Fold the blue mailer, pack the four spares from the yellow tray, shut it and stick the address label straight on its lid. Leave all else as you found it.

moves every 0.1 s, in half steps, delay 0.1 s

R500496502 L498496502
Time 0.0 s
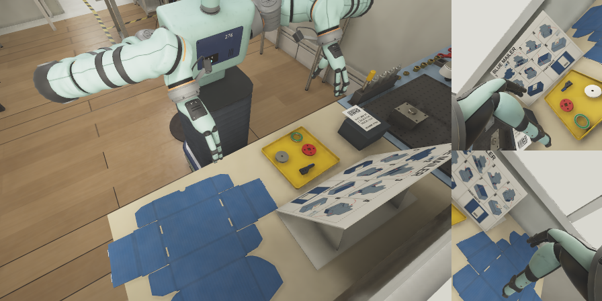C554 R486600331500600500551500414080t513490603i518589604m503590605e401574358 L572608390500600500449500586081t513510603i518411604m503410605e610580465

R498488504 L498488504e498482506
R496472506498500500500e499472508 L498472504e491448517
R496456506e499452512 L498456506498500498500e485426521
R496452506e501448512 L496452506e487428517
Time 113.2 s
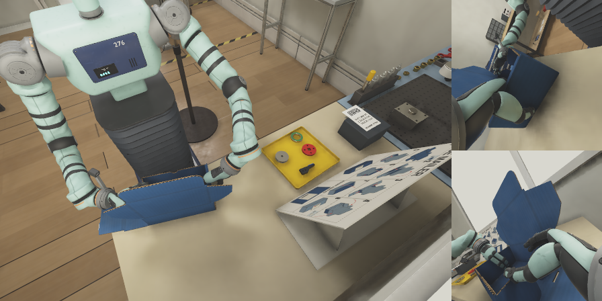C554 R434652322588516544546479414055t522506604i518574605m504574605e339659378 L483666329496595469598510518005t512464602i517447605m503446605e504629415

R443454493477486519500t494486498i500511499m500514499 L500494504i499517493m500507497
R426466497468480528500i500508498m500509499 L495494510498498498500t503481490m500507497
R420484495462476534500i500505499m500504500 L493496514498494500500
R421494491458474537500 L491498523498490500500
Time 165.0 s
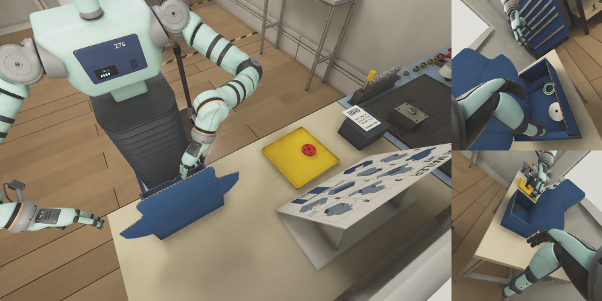C554 R400641296500600500600500509080t512489603i518589604m503590605e320617332 L473637336501600500553500585063t513498605i518423605m504422605e517612418

L592484534500456502500
L594494536500454500500
L592498536500454498500
L592498536500454498500
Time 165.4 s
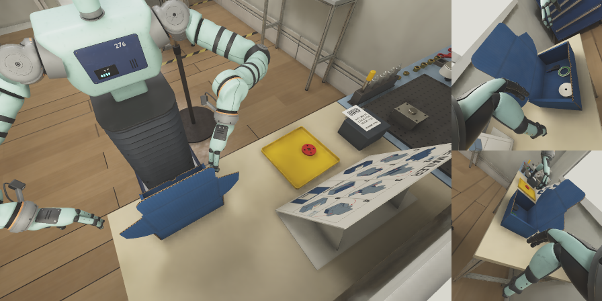C554 R400641296500600500600500509080t512489603i518589604m503590605e320618332 L492633343500600500523500597063t513498605i518423605m504423605e524608432

L594498536502452500500
L592498536502452500500
L592496534500454498500e506488540
L592496534500454498500
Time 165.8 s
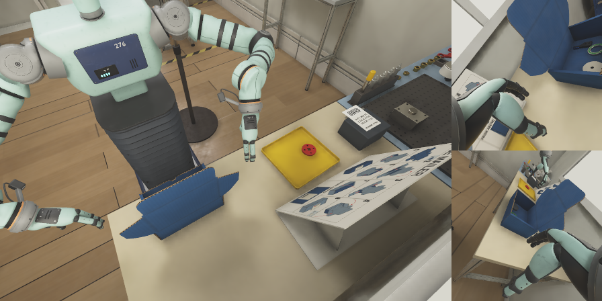C554 R400641296500600500600500509080t512489603i518589604m503590605e320618332 L513633350499600501486499599063t513498605i518423605m504423605e527603444

L592498536500454500500
L592498536500454500500
L590496534500454498500
L592498536500454498500
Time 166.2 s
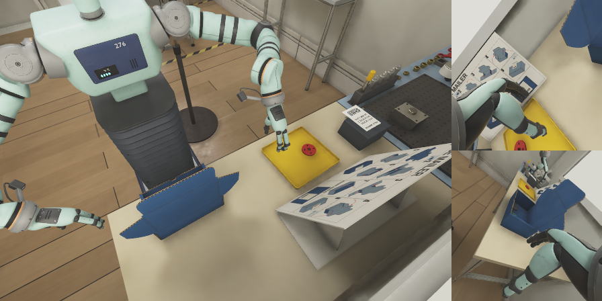C554 R400641296500600500600500509080t512489603i518589604m503590605e320618332 L534633358499600500453499588063t513498605i518423605m504423605e528599452

L592498536500452498500
L592498534502452498500
L590506534502454498500
L584518533500456498500
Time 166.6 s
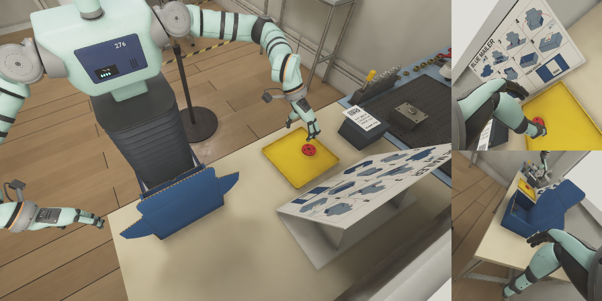C554 R400641296500600500600500509080t512489603i518589604m503590605e320617332 L555633365499600500424499565063t513498605i518423605m504423605e529596455

L572544528500464498500
L554562523500472498500
L527544512
L506514504500496498500
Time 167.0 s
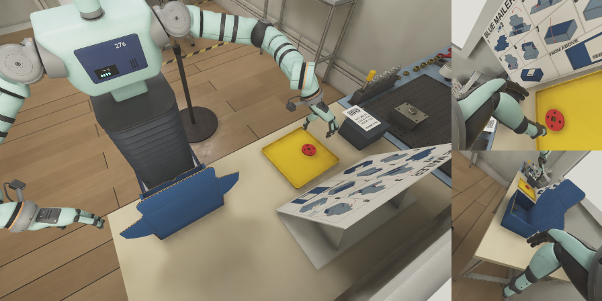C554 R400641296500600500600500509080t512489603i518589604m503590605e320617332 L572642372499600500409499542063t513498605i518423605m504423605e528600454

hold
hold
hold
hold
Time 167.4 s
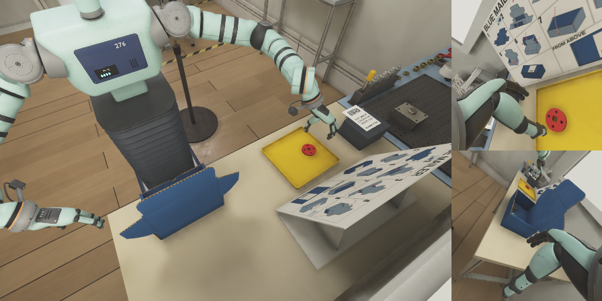C554 R400641296500600500600500509080t512489603i518589604m503590605e320617332 L573644372500600500408500540063t513498605i518423605m504423605e528601453

L498498500
L496496498
hold
hold
hold
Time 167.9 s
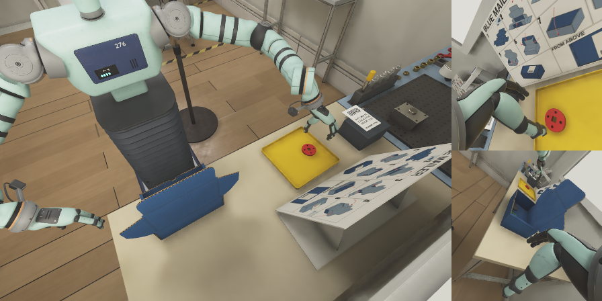C554 R400641296500600500600500509080t512489603i518589604m503590605e320617332 L572644371500600500408500540063t513498605i518423605m504423605e528601453

L496542502t500502500i500498500m500498500
L496586504
L498586504
L498568502500500500500
